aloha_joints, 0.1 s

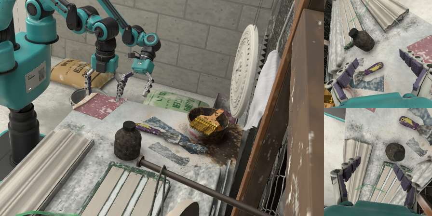R joints 16 33 107 0 90 69, 616 -342 250, 0 0 -100, 100 9 0, 99. L joints -10 53 129 50 84 74, 652 -133 147, -3 -77 -63, -92 26 -27, 116. Torso joints 158. Camera 1082 -1419 994, -18 81 -55, 95 30 12
[-0.178, 0.926, 2.250, 0.880, 1.464, 1.292, 1.00, 0.274, 0.570, 1.863, 0.001, 1.567, 1.205, 0.85, 0.158]

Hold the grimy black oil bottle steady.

[-0.205, 0.977, 2.341, 0.976, 1.349, 1.447, 1.00, 0.254, 0.645, 1.830, 0.001, 1.568, 1.434, 0.85, 0.158]
